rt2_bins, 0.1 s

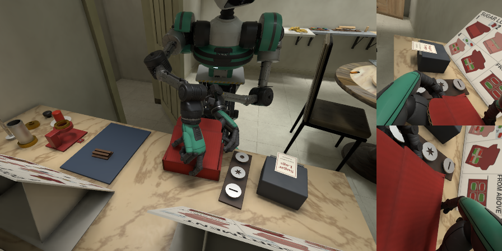R 658 -102 70, 1 -50 -87, 62 68 -39, 96, tips 14 -10 123, 24 103 125, 6 102 125, -10 41 66, -22 39 59. L 586 20 72, 78 -27 -57, -26 -96 9, 24, tips 15 -27 124, 24 -63 125, 6 -69 125, -10 -41 64, -21 -39 58. Base. Camera 1052 -20 512, -78 -13 -61, -16 99 0

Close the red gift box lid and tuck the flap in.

0 128 128 128 128 128 128 1 129 129 128 128 128 128 128 128 128 128 128 128 128 128 128 120 130 132 128 128 128 210 127 136 130 129 125 130 128 124 129 128 129 129 128 128 130 128 128 128
